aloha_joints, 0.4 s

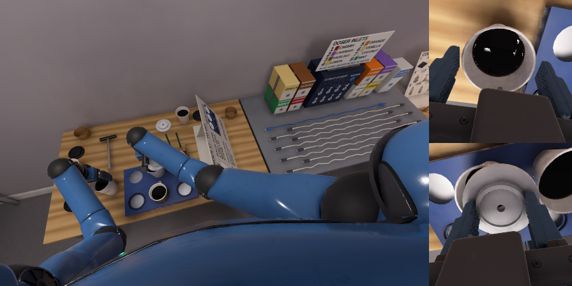R joints -42 36 53 -3 -86 42, 512 160 173, 8 0 -100, 0 -100 0, 58. L joints 30 12 84 5 -89 -30, 488 429 137, 15 -1 -99, 0 -100 1, 94. Torso joints 845. Base. Head -14 60. Camera 95 -16 954, 48 -12 -87, -25 -97 0
[0.520, 0.212, 1.461, 0.079, -1.548, -0.519, 1.00, -0.738, 0.625, 0.934, -0.055, -1.499, 0.736, 0.61, 0.845, 0.000, 0.000, 0.000, -0.248, 1.050]

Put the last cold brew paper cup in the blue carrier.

[0.520, 0.214, 1.402, 0.080, -1.492, -0.523, 0.82, -0.738, 0.627, 0.928, -0.055, -1.497, 0.736, 0.55, 0.845, 0.000, 0.000, 0.000, -0.249, 1.050]
